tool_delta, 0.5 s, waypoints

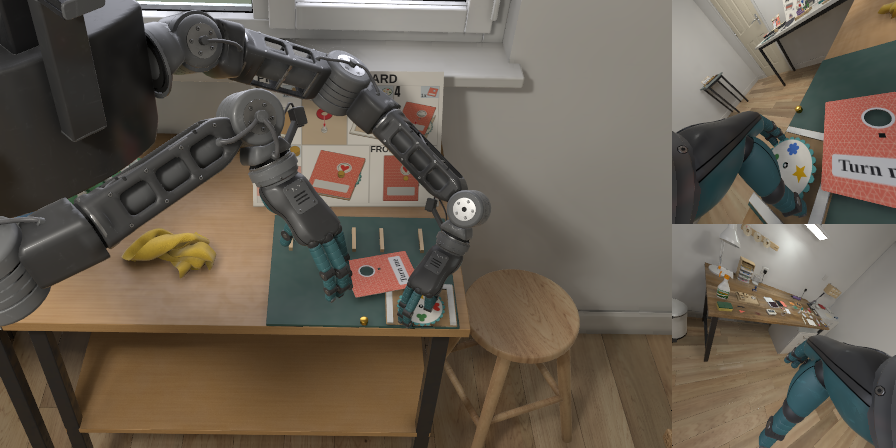R -9 816 765, 0 100 0, 71 0 -71, 96, tips 15 -12 123, 21 106 124, 4 106 125, -13 107 122. L 201 1227 1039, 0 100 0, 63 0 77, 90, tips 15 5 124, 23 -99 125, 6 -100 125, -10 -41 62. Base. Camera 1249, 2 70 72, 100 -3 0

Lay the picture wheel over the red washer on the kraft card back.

L500500500500499499506t501507499i500493499m500494500r500500501 B500500500
